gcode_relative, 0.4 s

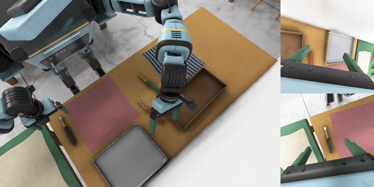R 383 -218 117, 0 0 -100, 5 100 0, 110. L 690 123 148, 35 -39 -85, -8 -92 39, 110. Base. Camera 770 -22 796, -33 21 -92, 62 78 -4

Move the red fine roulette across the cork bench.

T2 G91 G1 X-17.8 Y8.5 Z-22.9 A10.3 B10.8 C4.4 S110.0
